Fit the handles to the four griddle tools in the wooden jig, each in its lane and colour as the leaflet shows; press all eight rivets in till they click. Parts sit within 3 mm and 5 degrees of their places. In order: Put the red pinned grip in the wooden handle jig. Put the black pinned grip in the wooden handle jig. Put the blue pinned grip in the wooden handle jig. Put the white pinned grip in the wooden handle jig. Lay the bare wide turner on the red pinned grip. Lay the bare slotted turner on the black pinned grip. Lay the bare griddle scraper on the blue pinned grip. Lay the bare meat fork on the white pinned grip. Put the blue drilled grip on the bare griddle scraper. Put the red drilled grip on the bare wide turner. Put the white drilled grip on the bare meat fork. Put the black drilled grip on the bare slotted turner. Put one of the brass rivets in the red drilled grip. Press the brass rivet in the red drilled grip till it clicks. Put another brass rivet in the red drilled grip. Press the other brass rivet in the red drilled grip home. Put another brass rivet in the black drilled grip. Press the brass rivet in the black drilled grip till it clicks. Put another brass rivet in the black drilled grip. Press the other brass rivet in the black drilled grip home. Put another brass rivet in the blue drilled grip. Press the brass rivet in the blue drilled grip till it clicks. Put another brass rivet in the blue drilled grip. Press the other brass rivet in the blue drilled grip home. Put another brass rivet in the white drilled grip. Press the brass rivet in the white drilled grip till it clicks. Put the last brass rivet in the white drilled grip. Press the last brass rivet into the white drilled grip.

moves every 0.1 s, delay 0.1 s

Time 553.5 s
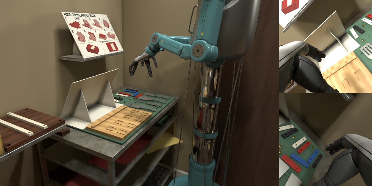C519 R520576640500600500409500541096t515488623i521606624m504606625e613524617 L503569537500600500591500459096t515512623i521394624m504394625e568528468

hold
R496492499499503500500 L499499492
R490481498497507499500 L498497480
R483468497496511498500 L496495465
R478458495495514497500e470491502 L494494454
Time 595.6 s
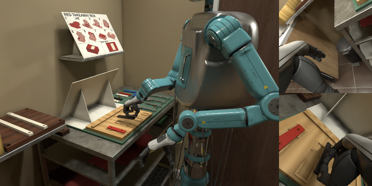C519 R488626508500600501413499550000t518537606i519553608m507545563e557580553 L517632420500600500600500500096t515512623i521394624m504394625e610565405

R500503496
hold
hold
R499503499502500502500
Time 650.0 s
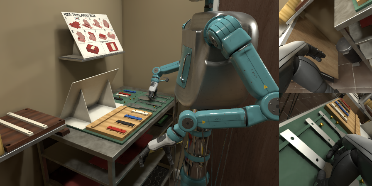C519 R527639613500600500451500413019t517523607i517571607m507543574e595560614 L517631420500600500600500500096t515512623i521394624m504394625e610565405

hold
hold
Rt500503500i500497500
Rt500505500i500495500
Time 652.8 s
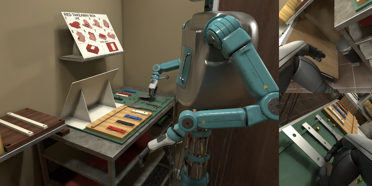C519 R527633614500600500451500413006t518531606i518561608m507543568e597558616 L517631420500600500600500500096t515512623i521394624m504394625e610565405

Re497526471
Re493527469
Re489525468
Re485523468
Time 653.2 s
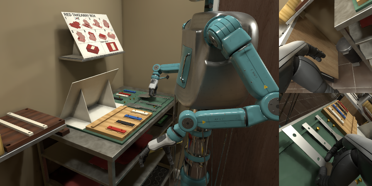C519 R527633614500600500451500413006t518531606i518561608m507543568e596567605 L517632420500600500600500500096t515512623i521394624m504394625e610565405

Re482521469
Re481517473
hold
hold
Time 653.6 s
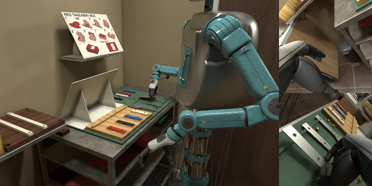C519 R527633613500600500451500413006t518531606i518561608m507543568e589576592 L517631420500600500600500500096t515512623i521394624m504394625e610565405

hold
R498488498
R496477493e501502496
R489472481e500503492
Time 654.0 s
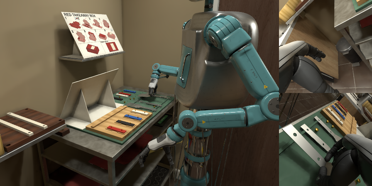C519 R526631613500600500451500413006t518531606i518561608m507543568e588577591 L517631420500600500600500500096t515512623i521394624m504394625e610565405

R482474469e501502495
R476484460e498503492
R473495455
R471500452
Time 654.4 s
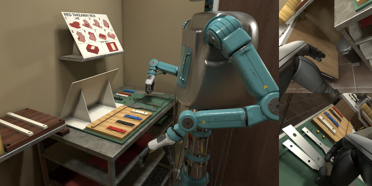C519 R518621599500600501451501413006t518531606i518561608m507543568e588578588 L517631420500600500600500500096t515512623i521394624m504394625e610565405

R470499452e486506485
R471499452e487504490
R472499453e486503494
R472499452e484502496
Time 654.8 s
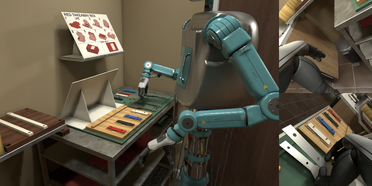C519 R506621578501600501451501413006t518531606i518561608m507543568e582580582 L517632420500600500600500500096t515512623i521394624m504394625e610565405

R471500452e481501498
R471500452e477501494
R472499453e475500493
R472499452e473498495
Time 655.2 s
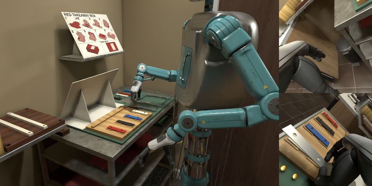C519 R495621560501600501451501413006t518531606i518561608m507543568e574581580 L517631420500600500600500500096t515512623i521394624m504394625e610565405

R472500453e470497494
R471500453e467495494
R471499452e464492496
R471499452e461489496
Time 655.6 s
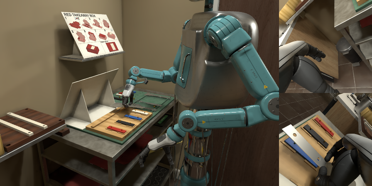C519 R481621536501600501451501413006t518531606i518561608m507543568e560580577 L517631420500600500600500500096t515512623i521394624m504394625e610565405

R472500453e460487493
R471500453e458484489
R471500453e458481483
R471504454e464481471
